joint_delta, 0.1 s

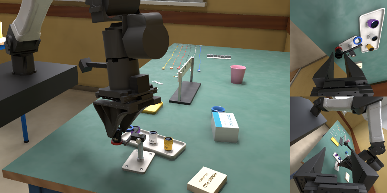R joints 12 1 152 -27 17 102, 279 -73 236, 2 99 -16, 72 10 69, 75. L joints 30 47 67 56 90 3, 460 70 86, 15 -8 -98, 44 90 0, 30. Camera 682 -430 360, -29 89 -35, 95 32 2

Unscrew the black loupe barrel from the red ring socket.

L506500495510459255499
